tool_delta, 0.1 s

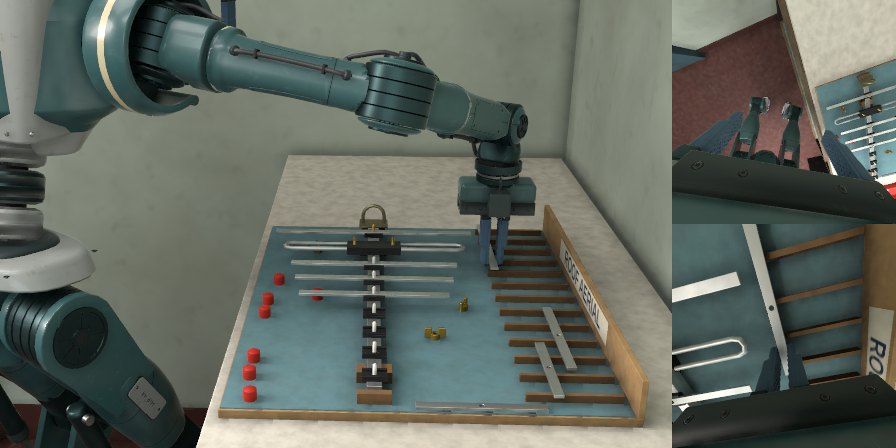R 242 525 1295, 0 100 0, 100 0 -3, 11. L -226 227 1535, 0 100 0, 82 0 -57, 110. Base. Camera 564, 0 34 94, 100 0 0

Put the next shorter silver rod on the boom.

R490494483500500491489 L500500500
